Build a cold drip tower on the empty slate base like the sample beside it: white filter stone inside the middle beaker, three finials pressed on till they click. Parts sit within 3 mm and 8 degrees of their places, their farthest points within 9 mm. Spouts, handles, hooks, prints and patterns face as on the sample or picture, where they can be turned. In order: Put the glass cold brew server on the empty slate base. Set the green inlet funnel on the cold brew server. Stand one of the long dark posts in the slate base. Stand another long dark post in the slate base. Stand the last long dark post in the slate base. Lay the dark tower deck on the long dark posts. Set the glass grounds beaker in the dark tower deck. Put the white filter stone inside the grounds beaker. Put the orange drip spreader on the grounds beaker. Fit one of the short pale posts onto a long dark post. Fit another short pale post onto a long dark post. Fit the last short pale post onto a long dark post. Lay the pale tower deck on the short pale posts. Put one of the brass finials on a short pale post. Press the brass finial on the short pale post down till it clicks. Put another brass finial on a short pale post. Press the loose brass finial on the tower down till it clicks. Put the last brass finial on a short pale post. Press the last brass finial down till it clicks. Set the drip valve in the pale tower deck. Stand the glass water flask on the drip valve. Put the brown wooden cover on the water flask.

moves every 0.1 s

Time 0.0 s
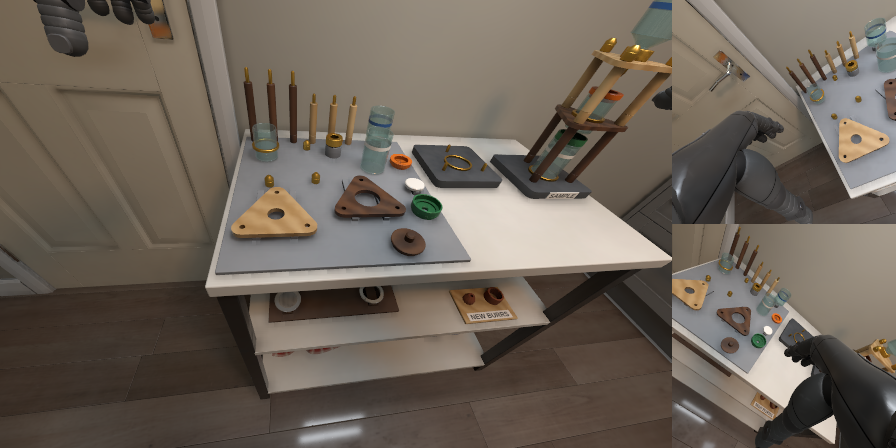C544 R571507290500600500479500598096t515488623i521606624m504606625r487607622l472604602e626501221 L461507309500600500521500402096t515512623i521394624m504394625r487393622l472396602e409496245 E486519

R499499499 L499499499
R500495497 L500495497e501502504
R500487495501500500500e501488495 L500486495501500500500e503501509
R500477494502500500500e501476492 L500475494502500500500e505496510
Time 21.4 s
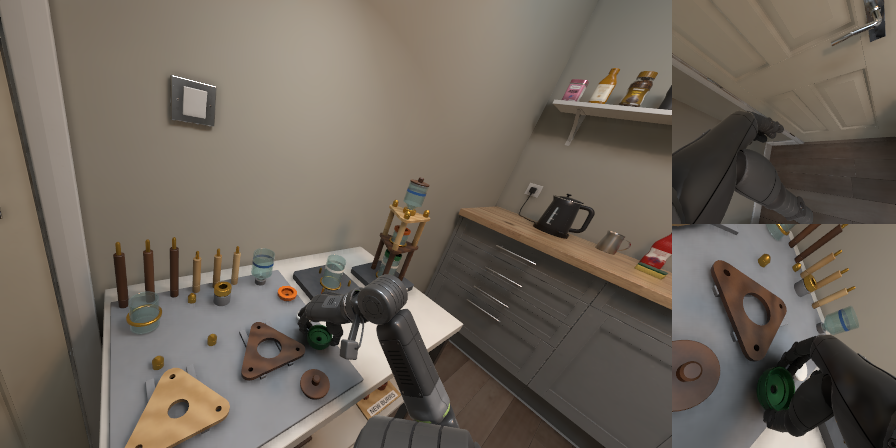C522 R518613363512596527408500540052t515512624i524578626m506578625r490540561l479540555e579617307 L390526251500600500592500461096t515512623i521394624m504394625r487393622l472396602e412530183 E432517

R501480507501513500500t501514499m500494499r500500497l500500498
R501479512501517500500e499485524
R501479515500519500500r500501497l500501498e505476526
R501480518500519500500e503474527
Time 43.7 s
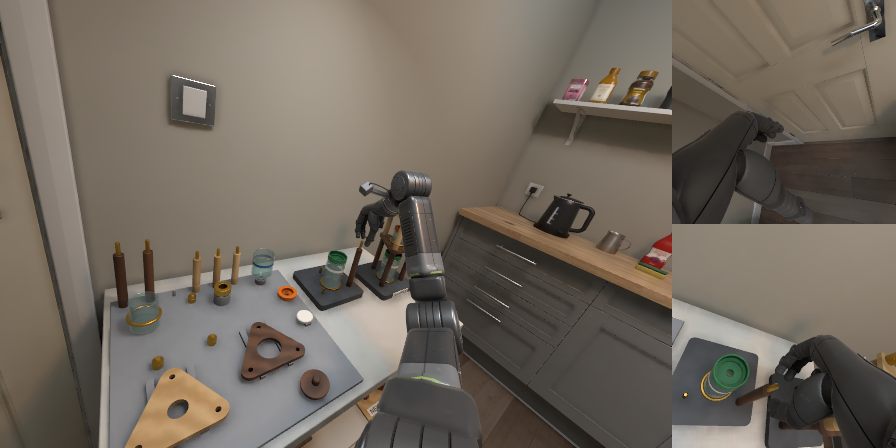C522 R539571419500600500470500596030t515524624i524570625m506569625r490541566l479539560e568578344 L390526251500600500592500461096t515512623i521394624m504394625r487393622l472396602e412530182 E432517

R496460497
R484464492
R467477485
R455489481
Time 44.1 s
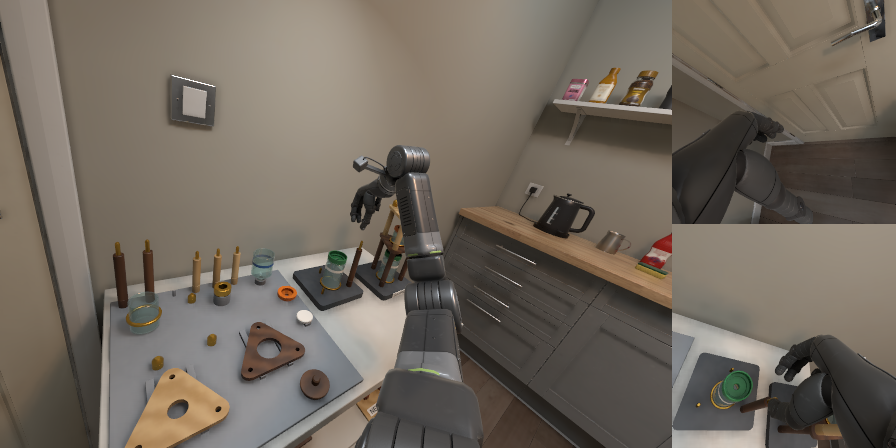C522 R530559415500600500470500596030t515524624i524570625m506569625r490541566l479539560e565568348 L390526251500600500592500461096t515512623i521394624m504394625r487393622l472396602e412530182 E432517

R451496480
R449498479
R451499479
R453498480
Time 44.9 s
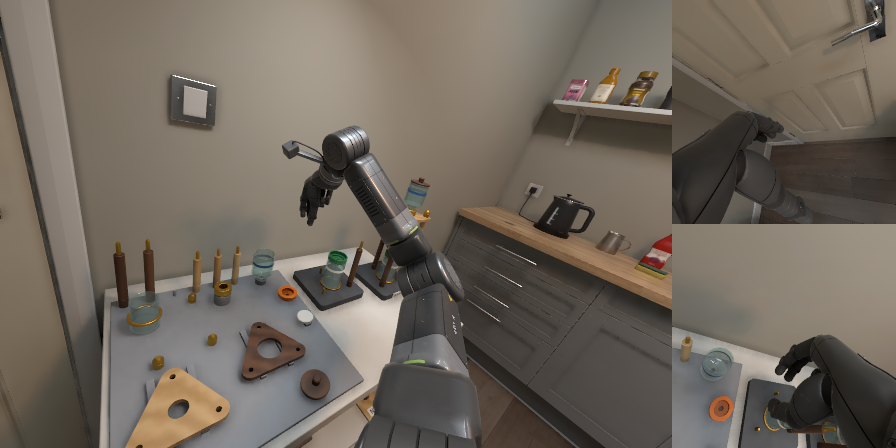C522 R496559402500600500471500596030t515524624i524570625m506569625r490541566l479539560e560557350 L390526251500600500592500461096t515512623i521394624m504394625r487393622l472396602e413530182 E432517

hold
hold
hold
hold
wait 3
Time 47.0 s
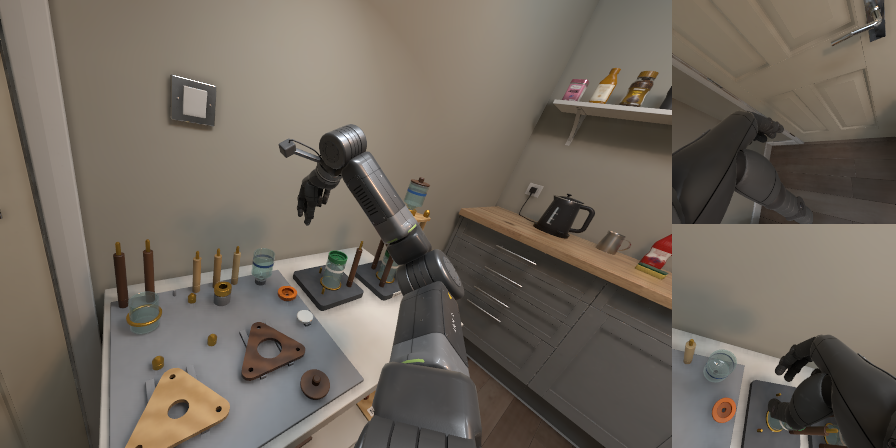C522 R495558401500600500470500596030t515524624i524570625m506569625r490541566l479539560e560556351 L390526251500600500592500461096t515512623i521394624m504394625r487393622l472396602e413530182 E432517

hold
R500498499500499500500
hold
R500498498
R500498498
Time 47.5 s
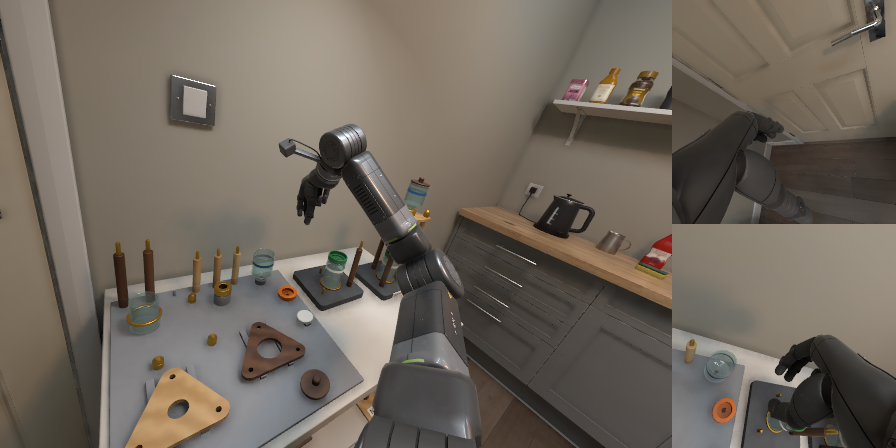C522 R495558401500600500470500595030t515524624i524570625m506569625r490541566l479539560e560556351 L390526251500600500592500461096t515512623i521394624m504394625r487393622l472396602e413530182 E432517

hold
hold
R501498499
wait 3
R501497499
hold
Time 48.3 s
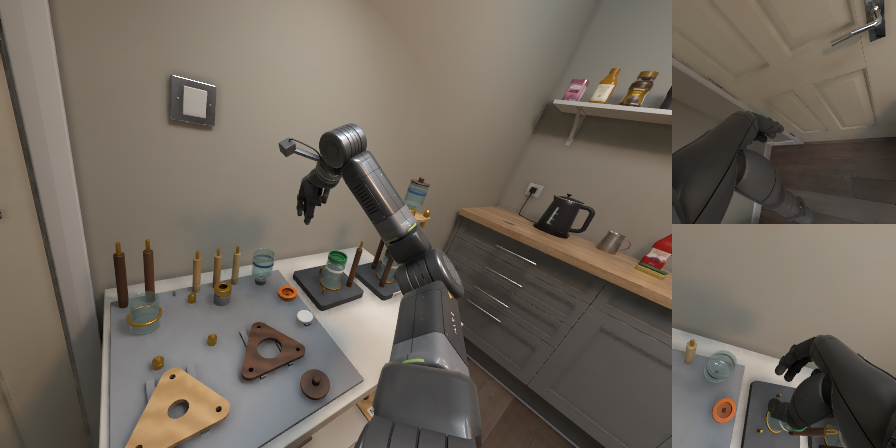C522 R495558402500600500470500595030t515524624i524570625m506569625r490541566l479539560e559556351 L390526251500600500592500461096t515512623i521394624m504394625r487393622l472396602e413530182 E432517

hold
hold
R501498499
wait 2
R501499499
R502499499500501500500
hold
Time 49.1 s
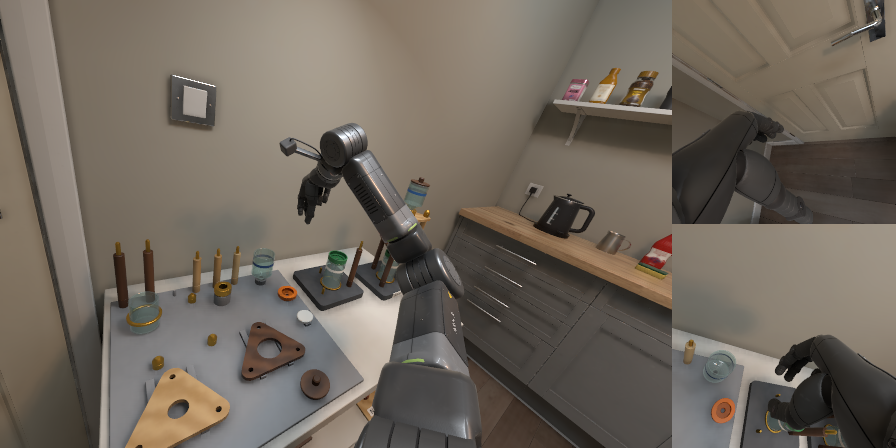C522 R495558402500600500470500595030t515524624i524570625m506569625r490541566l479539560e559556351 L390526251500600500592500461096t515512623i521394624m504394625r487393622l472396602e413530182 E432517

hold
hold
R501498499
hold
hold
hold
R501499499
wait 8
R493500495500499500500
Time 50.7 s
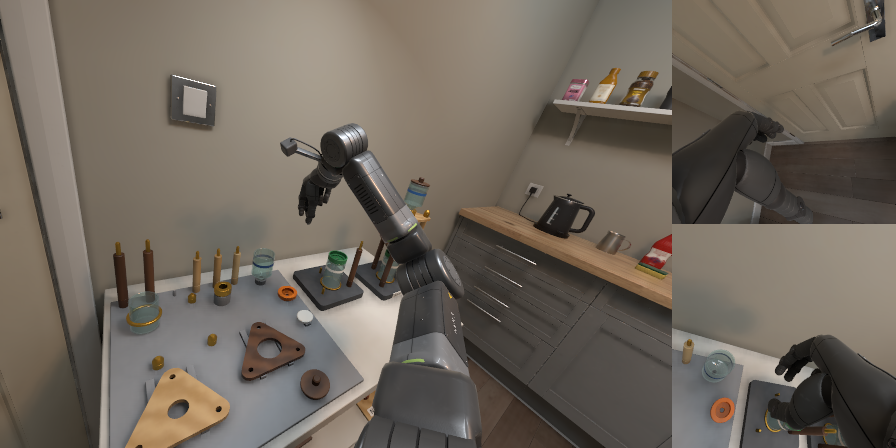C522 R495558402500600500470500596030t515524624i524570625m506569625r490541566l479539560e559556351 L390526251500600500592500461096t515512623i521394624m504394625r487393622l472396602e413530182 E432517

R483502491500498500500
R470503487500496500500
R461505483500495500500
R455506480500494500500
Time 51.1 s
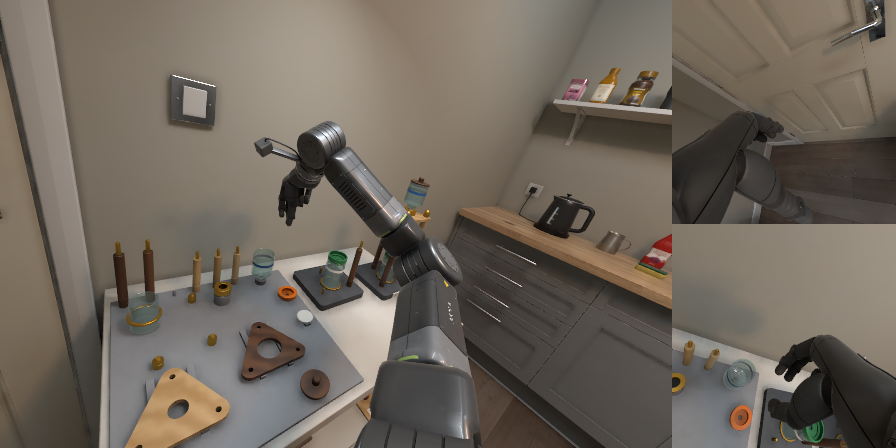C522 R482560397500600500465501594030t515524624i524570625m506569625r490541566l479539560e556551351 L390526251500600500592500461096t515512623i521394624m504394625r487393622l472396602e413530182 E432517

R452507479500494500500
R450507479500493501500
R450508479500493501500
R450508479500493501500
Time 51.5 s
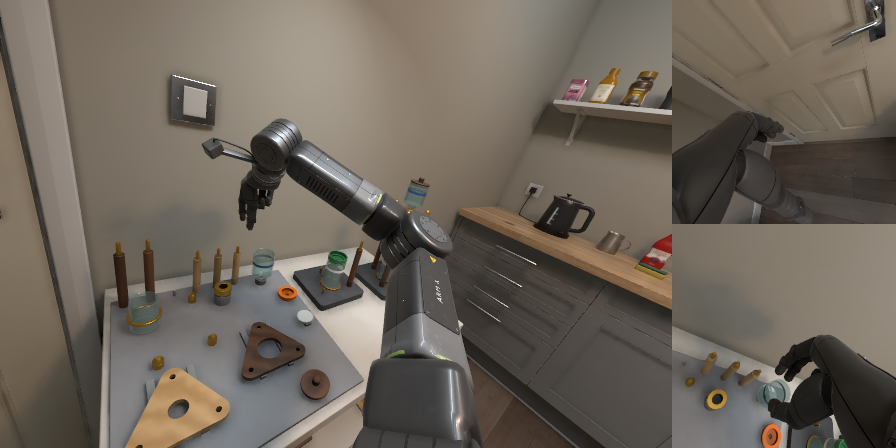C522 R460564388501600499456501590030t515524624i524570625m506569625r490541566l479539560e547541352 L390526251500600500592500461096t515512623i521394624m504394625r487393622l472396602e413530182 E432517

R450507479501494501500e467481500
R450506479501494501500
R450507478500493501500
R451507479500493501500
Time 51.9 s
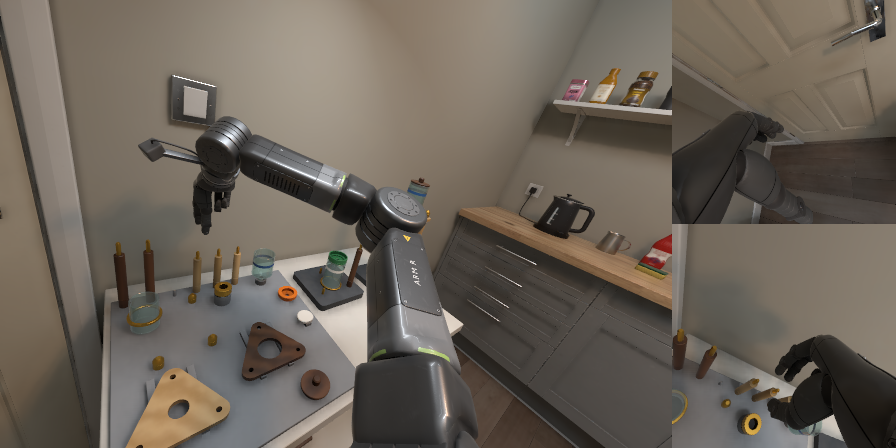C522 R439568380500600500447500585030t515524624i524570625m506569625r490541566l479539560e533533351 L390526251500600500592500461096t515512623i521394624m504394625r487393622l472396602e413530182 E432517

R452507479500494500500
R455506481500495500500
R461505483500495501500
R471503487501496501500
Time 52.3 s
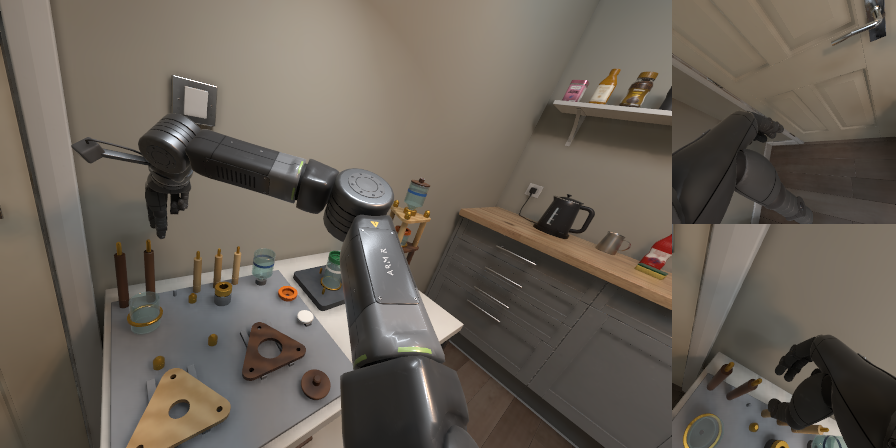C522 R421571373501600499441501581030t515524624i524570625m506569625r490541566l479539560e517528348 L390526251500600500592500461096t515512623i521394624m504394625r487393622l472396602e413530182 E432517

R482501491501497501500
R492500495
hold
hold
hold
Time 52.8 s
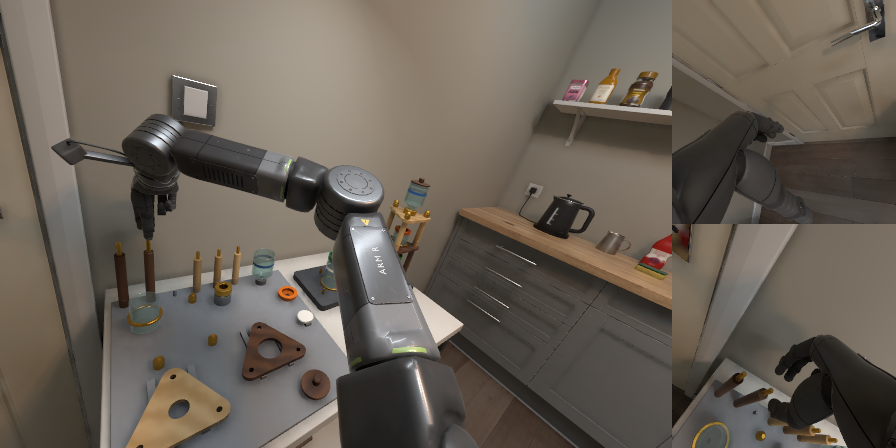C522 R418572371500600500439500580030t515524624i524570625m506569625r490541566l479539560e513527347 L390526251500600500592500461096t515512623i521394624m504394625r487393622l472396602e413530182 E432517

hold
hold
R501504499
R501510499
R501518499e498511504
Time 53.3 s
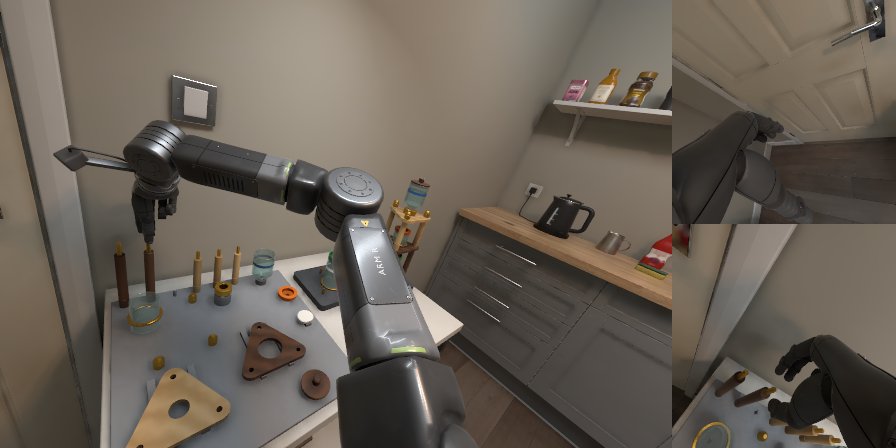C522 R418575371500600500439500580030t515524624i524570625m506569625r490541566l479539560e513528347 L390526251500600500592500461096t515512623i521394624m504394625r487393622l472396602e413530182 E432517

R500523499
R500524499
R500521499
R501516499
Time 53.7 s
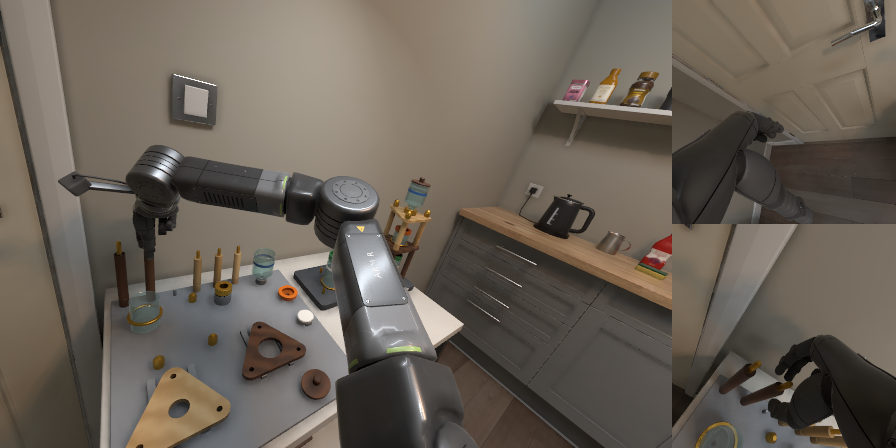C522 R418585371500600500439500580030t515524624i524570625m506569625r490541566l479539560e513532349 L391526251500600500592500461096t515512623i521394624m504394625r487393622l472396602e413530182 E432517

R501510499
hold
R500500498
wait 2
Rt501508500i498497500m498496501
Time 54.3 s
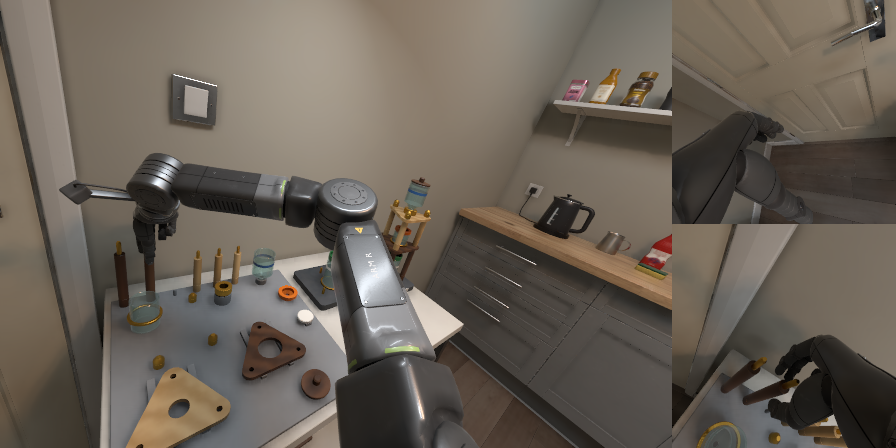C522 R418587371500600500439500580030t515524624i524570625m506569625r490541566l479539560e513533349 L391526251500600500592500461096t515512623i521394624m504394625r487393622l472396602e413530182 E432517

hold
Rt501508500i499497500
Ri500497500m499496500
Ri500497500
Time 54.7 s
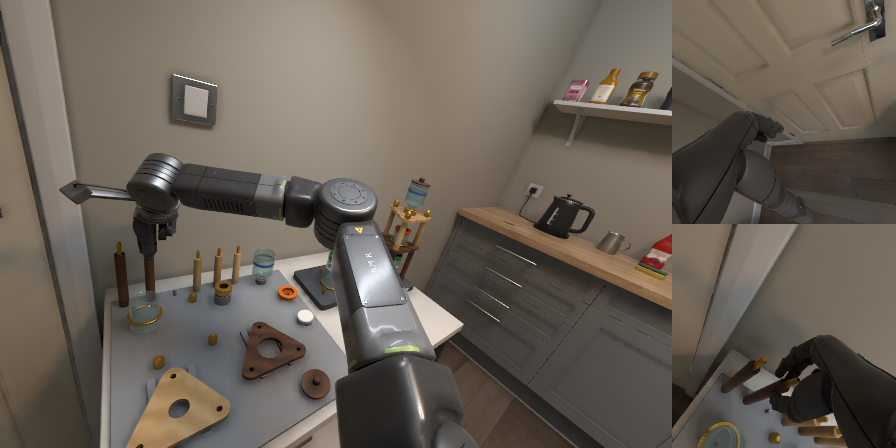C522 R418587371500600500439500580017t516533624i522566625m504565626r490541566l479539560e513533349 L391526251500600500592500461096t515512623i521394624m504394625r487393622l472396602e413530182 E432517

Ri499497500m499496500
Ri499497500m500496500
Ri500497500m500496500
Ri500497500m500496500
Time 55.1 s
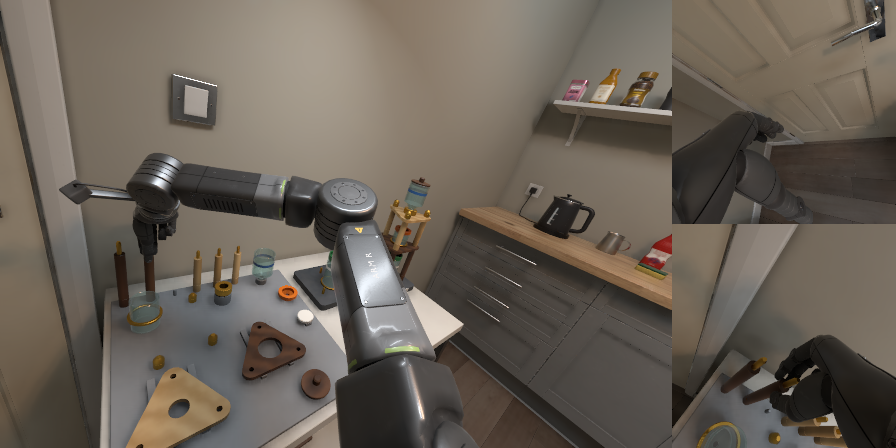C522 R418587371500600500439500580013t516533625i522563626m504560626r490541566l479539560e513533349 L391526251500600500592500461096t515512623i521394624m504394625r487393622l472396602e413530182 E432517

Rt500501500i500497500m500496500
Rt500503499i500497500m501496500
Rt500504499i500497500m501495499
R501497499t499506498i500497500
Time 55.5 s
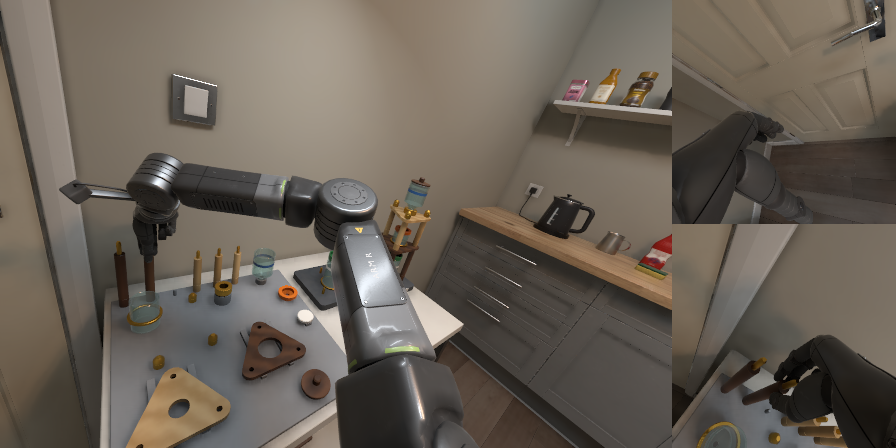C522 R418587371500600500439500580012t516532625i522560626m504558627r490541566l479539560e513533349 L391526251500600500592500461096t515512623i521394624m504394625r487393622l472396602e413530182 E432517

R501491499t499507498i499497500
R502482499t499509498i499497500
R509475496
R520472495
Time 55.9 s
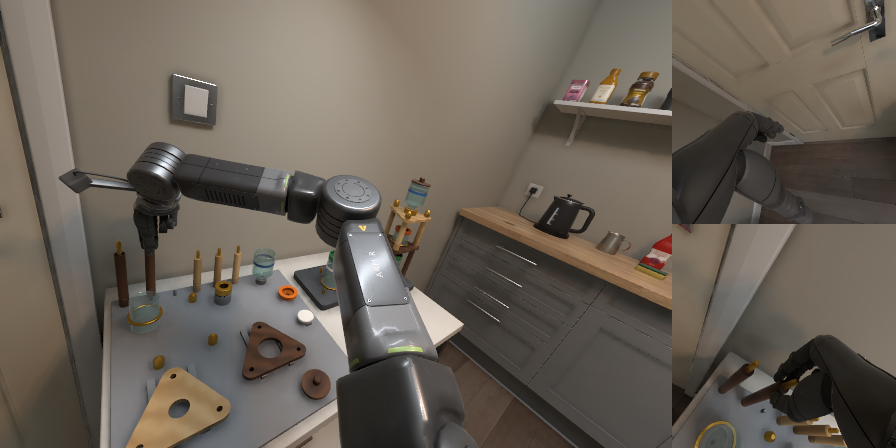C522 R419581371500600500439500580011t515533625i521560627m504558627r490541566l479539560e515531349 L391526251500600500592500461096t515512623i521394624m504394625r487393622l472396602e413530182 E432517

R532472501
R541473509
R545475516500500500500
R546477520
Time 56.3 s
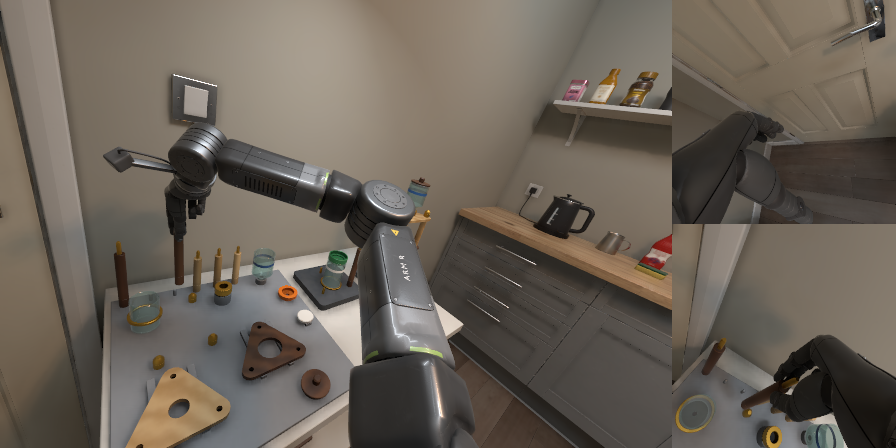C522 R434570374499600500440499580011t515533625i521560627m504558628r490541566l479539560e529531351 L391526251500600500592500461096t515512623i521394624m504394625r487393622l472396602e413530182 E432517

R545479522500500500500
R545480524
R544482525501500500500
R544483526
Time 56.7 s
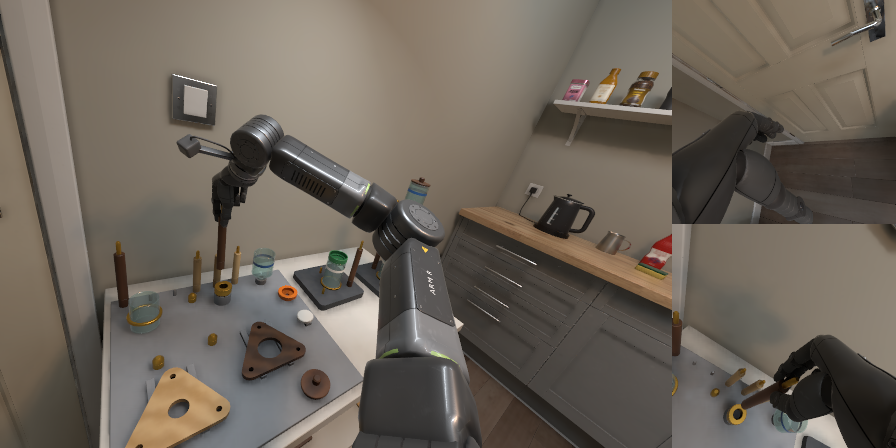C522 R453562385499600501439499580011t515533625i521560627m504558628r490541566l479539560e544537352 L390526251500600500592500461096t515512623i521394624m504394625r487393622l472396602e413530182 E432517

R544485527501500501500
R544486528
R545488529
R544489529
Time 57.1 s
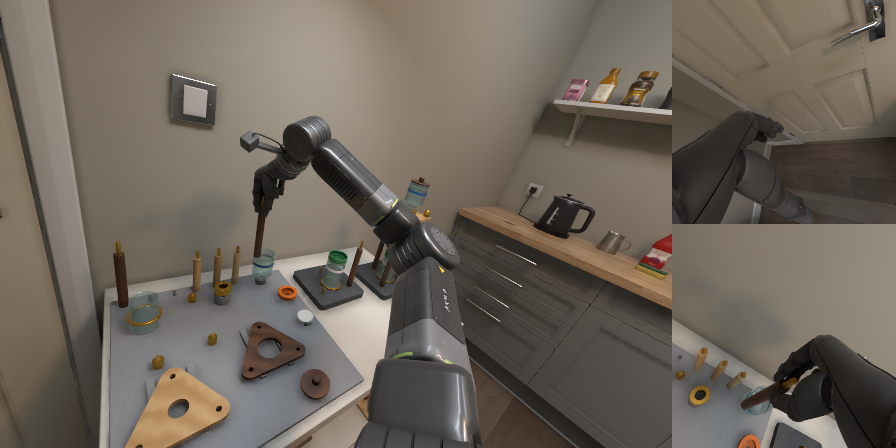C522 R472557397497600501439497580011t515533625i521560627m504558628r490541566l479539560e553545352 L390526251500600500592500461096t515512623i521394624m504394625r487393622l472396602e413530182 E432517

R544491529
R544493529501500500500
R544497530
R543500531
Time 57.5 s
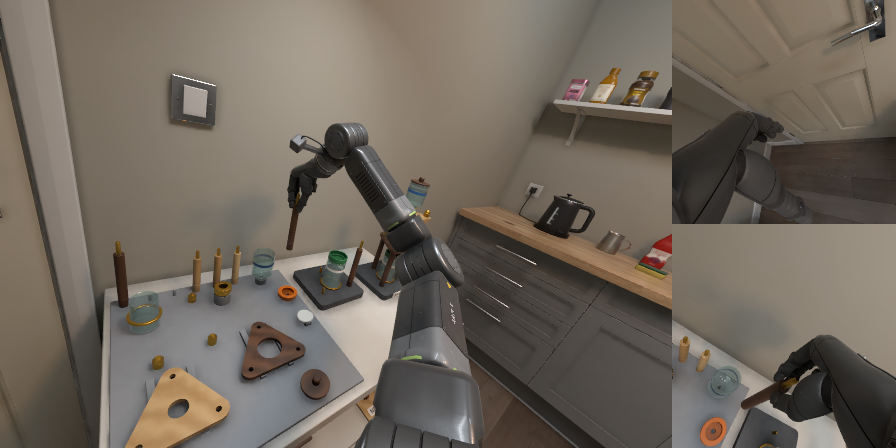C522 R490555410497600502439497579011t515533625i521560627m504558628r490541566l479539560e558551351 L390526251500600500592500461096t515512623i521394624m504394625r487393622l472396602e413530182 E432517

R543504531501501501500
R542509529
R539518527
R535526525
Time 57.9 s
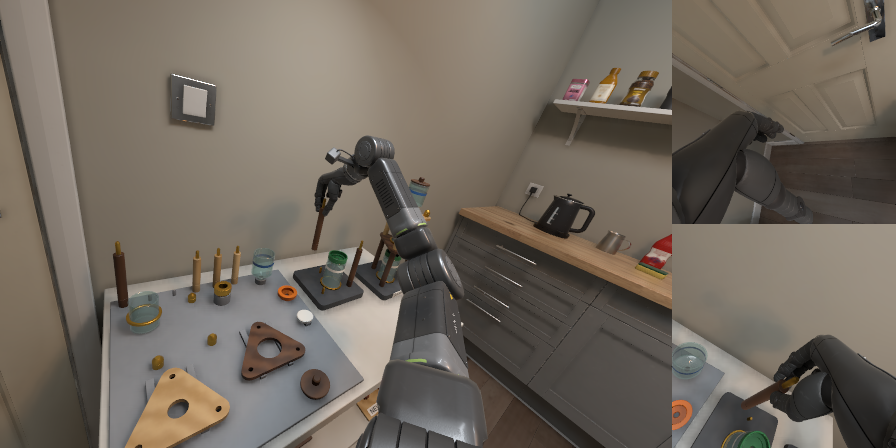C522 R507560423496600502440496580011t515534625i521560627m504558627r490541566l479539560e560556350 L390526251500600500592500461096t515512623i521394624m504394625r487393622l472396602e413530182 E432517

R526533518501500500500e508518498
R515534510t499501499e510519496
R507526504
R503518500t499502498
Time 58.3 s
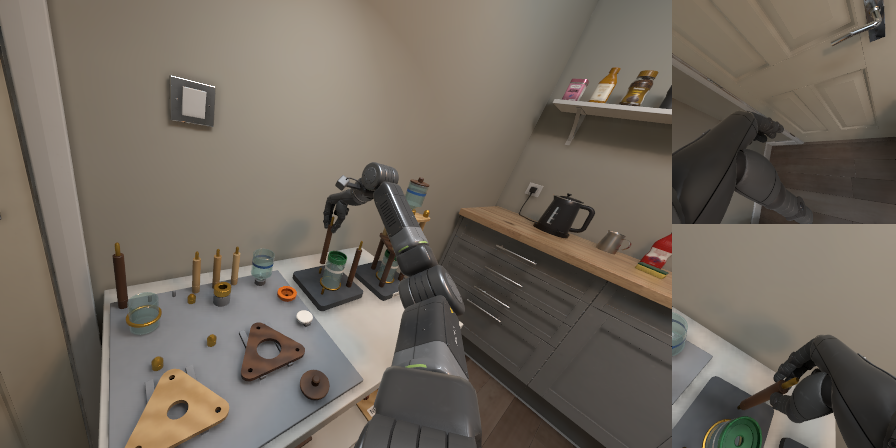C522 R515574429496600502440496580012t515532625i521559627m504557627r490541566l479539560e563564349 L390526251500600500592500461096t515512623i521394624m504394625r487393622l472396602e412530182 E432517

R500506499t499505498
Rt499508498i500497499m500498499
Rt500510499i500496499
hold
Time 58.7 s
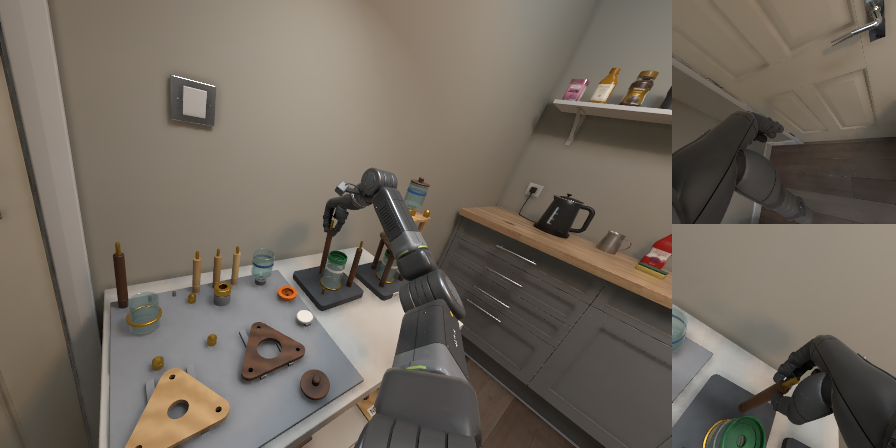C522 R515576429496600503440495580011t514533624i521559627m504557627r490541566l479539560e563566349 L390526251500600500592500461096t515512623i521394624m504394625r487393622l472396602e412530182 E432517

R500499498
R500500497504500502500
R501501497506500503500
R501502497505500502500t500501499
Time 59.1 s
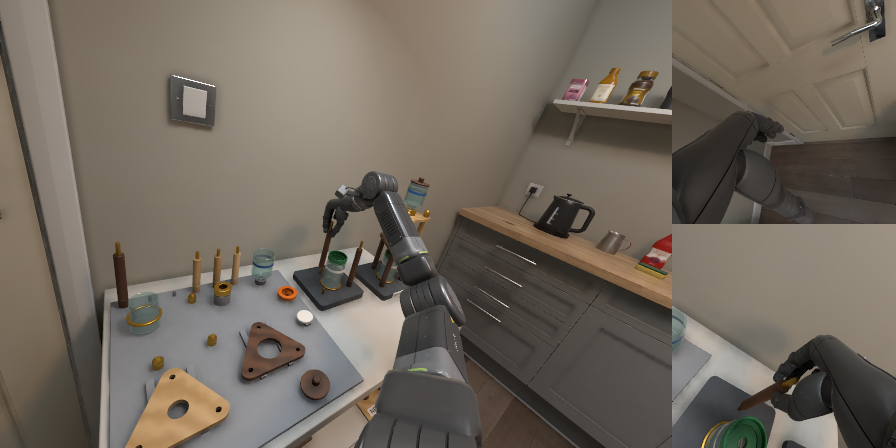C522 R515577429494600507440490579011t514533625i522560627m504558627r490541566l479539560e565569348 L390526251500600500592500461096t515512623i521394624m504394625r487393622l472396602e412530182 E432517

R501503498
R500504498t500503498
R500504499t501506497
R501498499t502508496
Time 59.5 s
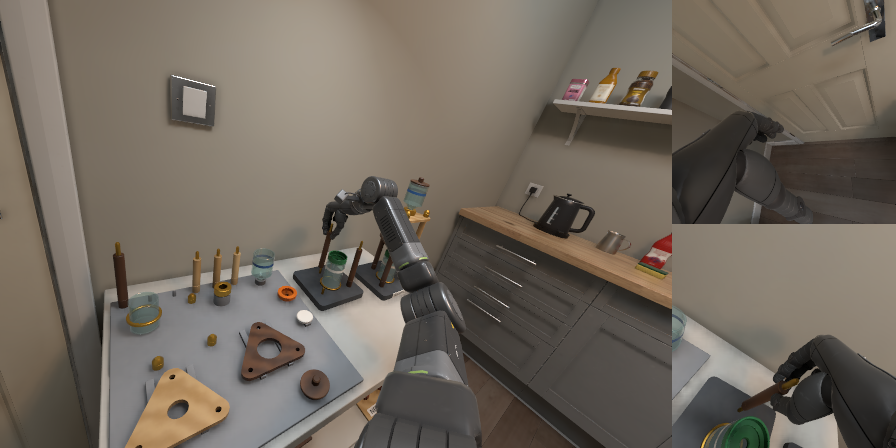C522 R514579429493599509440489579011t514532624i522558627m504557627r490541566l479539560e566572347 L390526251500600500592500461096t515512623i521394624m504394625r487393622l472396602e412530182 E432517

Rt502510497
hold
hold
hold
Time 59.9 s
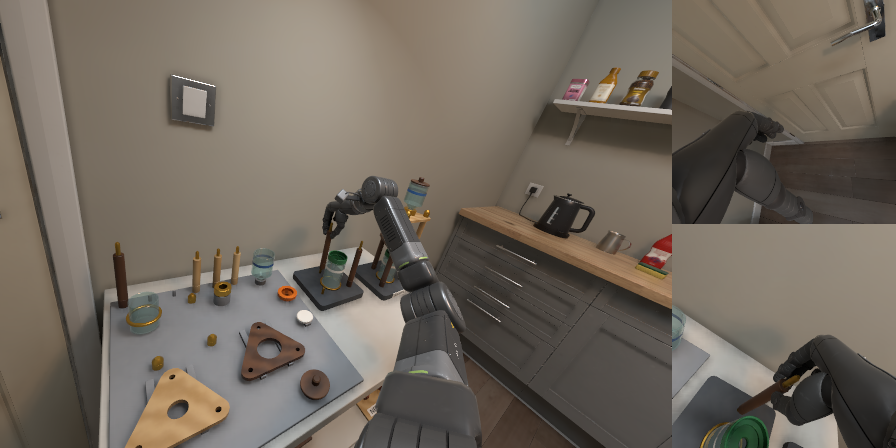C522 R515578429493599509440489579010t515533623i522560627m504558627r490541566l479539560e565571347 L390526251500600500592500461096t515512623i521394624m504394625r487393622l472396602e412530182 E432517

R500498498
hold
R500496499
R500493499
R500493498
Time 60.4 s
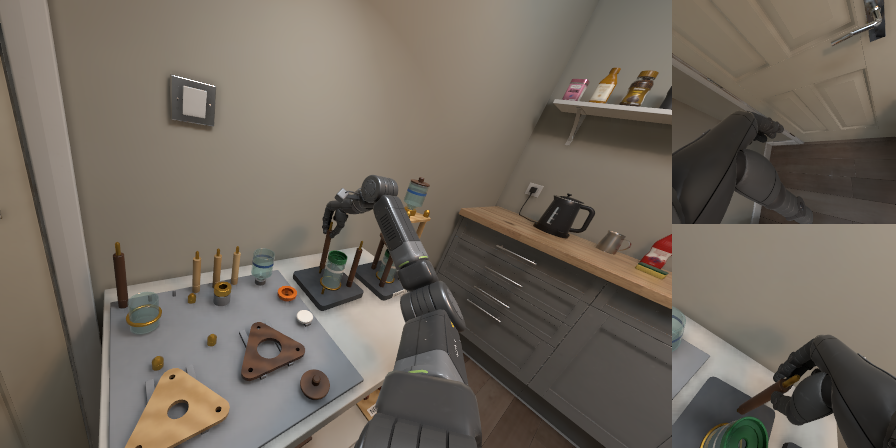C522 R515578429493599509440489579010t515534623i522560627m504558627r490541566l479539560e565571347 L390526251500600500592500461096t515512623i521394624m504394625r487393622l472396602e412530182 E432517

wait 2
R501498499
hold
R501499499501500501500
R502501498502500503500
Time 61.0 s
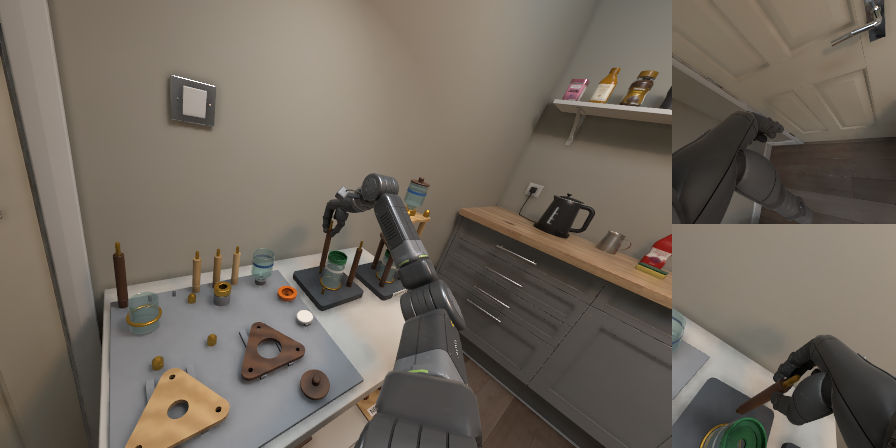C522 R515577429493599509440488579010t515534623i522560627m504558627r490541566l479539560e565571347 L390526251500600500592500461096t515512623i521394624m504394625r487393622l472396602e412530182 E432517

R503502498
R502502498501500501500
R501503499
R500504499
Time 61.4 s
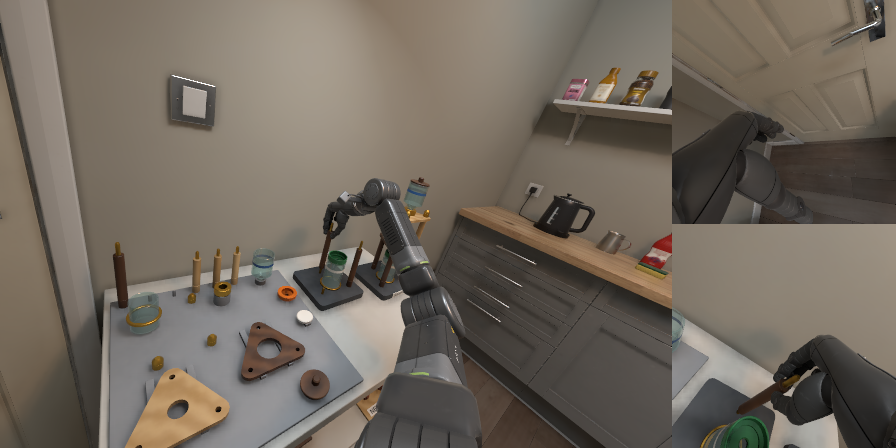C522 R515579429491599511440486579010t515534623i522560627m504558627r490541566l479539560e566574346 L390526251500600500592500461096t515512623i521394624m504394625r487393622l472396602e412530182 E432517

R500504499
R500503498
R501502498
R501498499
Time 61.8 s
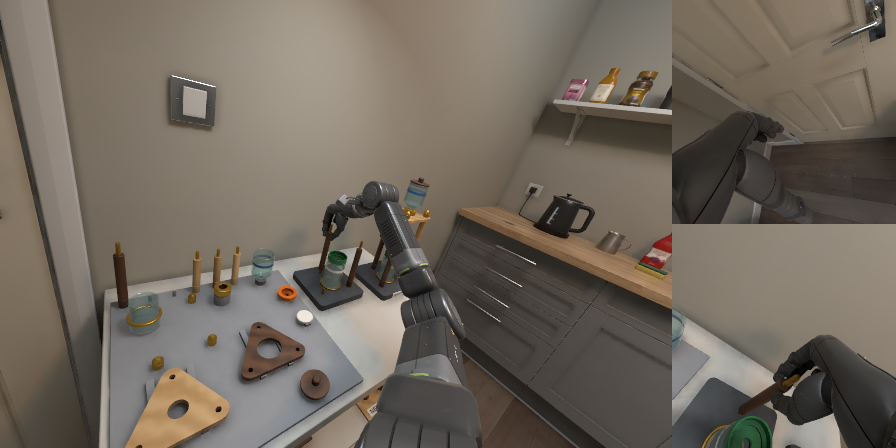C522 R515580429491599511440485579010t515534623i522560627m504558627r490541566l479539560e566574346 L390526251500600500592500461096t515512623i521394624m504394625r487393622l472396602e412530182 E432517

hold
hold
hold
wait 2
Rt500500501i500497499m500498499
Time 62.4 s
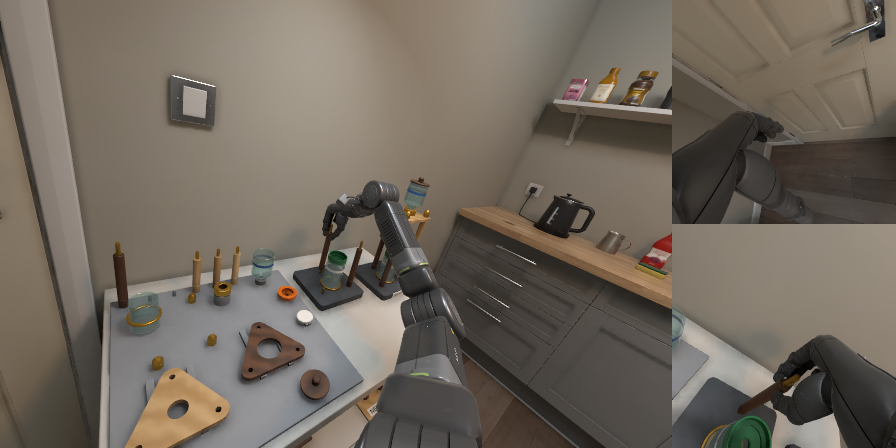C522 R515580429491599511440486579010t515534623i522560627m504558627r490541566l479539560e566574346 L390526251500600500592500461096t515512623i521394624m504394625r487393622l472396602e412530182 E432517

Rt500500501i500499500m500499500
Rt500500499i500501500m500501500
Rt500500499i499502500m500502500
Rt500499499i499502500m500503500
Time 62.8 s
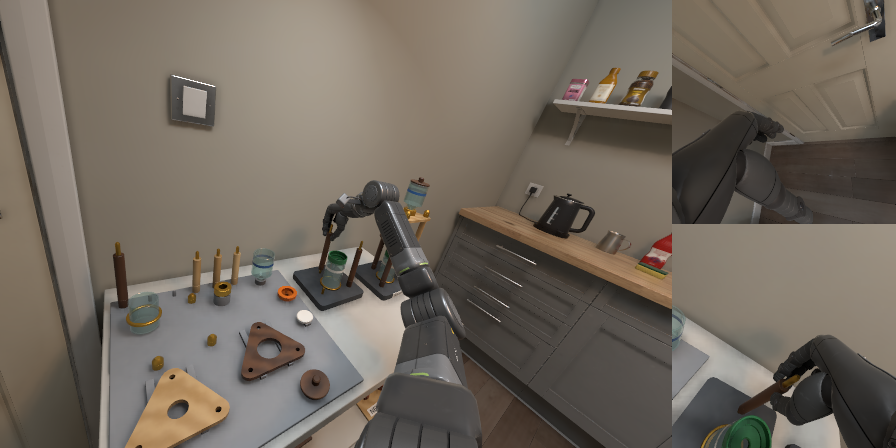C522 R515580429491599511440486579013t515532624i522561627m504559627r490541566l479539560e566574346 L390526251500600500592500461096t515512623i521394624m504394625r487393622l472396602e412530182 E432517

Rt500498500i499503500m500503500
Rt500496500i500504500m499504500
Ri500504499m500505499
Rt500498501i502503499m501504499
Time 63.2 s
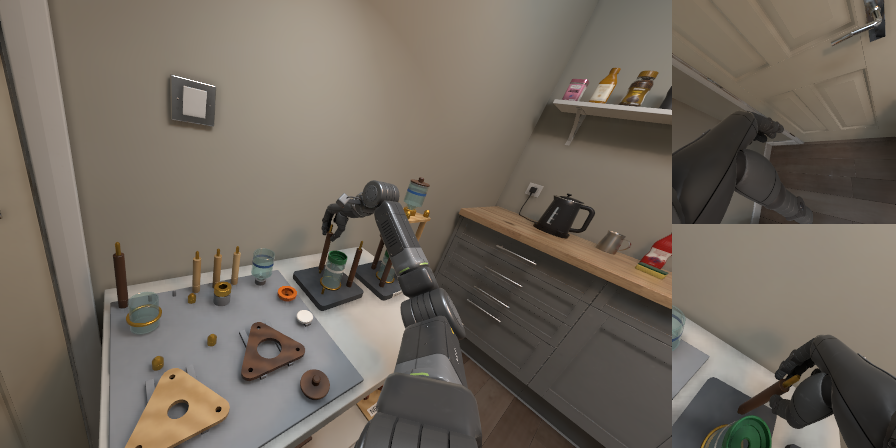C522 R515580429491599511440486579021t515528624i521565627m503563627r490541566l479539560e566574346 L390526251500600500592500461096t515512623i521394624m504394625r487393622l472396602e412530182 E432517

Rt500501501i502500499m502502499
Rm502500499
R501495499498500498500
R500492500496500496500
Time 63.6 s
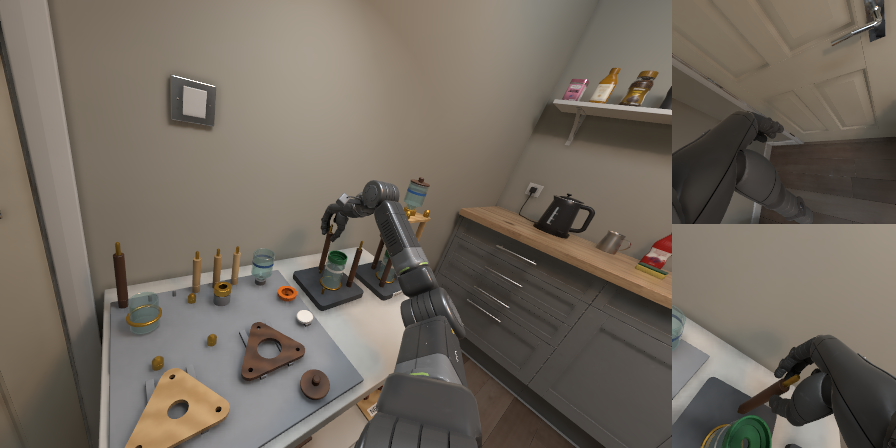C522 R515580429492599510440487579021t515529625i523565626m506565626r490541566l479539560e566573347 L390526251500600500592500461096t515512623i521394624m504394625r487393622l472396602e412530182 E432517

R499489500495500495500i501499500
R499489500495500495500
R500490500495500496500
R500492500496500497500
